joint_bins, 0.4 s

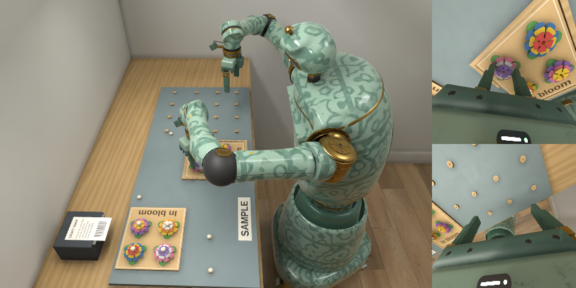R joints 117 72 -76 133 -121 133 33, 405 -295 141, -1 -1 -100, -32 -95 1, 110. L joints 122 22 -104 101 129 -96 52, 519 66 45, -1 3 -100, -81 -59 -1, 39. Torso joints 149. Base. Camera 407 907 924, 4 -73 -68, -100 -4 -2

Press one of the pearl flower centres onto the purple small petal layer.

128 128 128 128 128 128 128 254 136 131 131 121 141 119 122 89 128 128 128 128
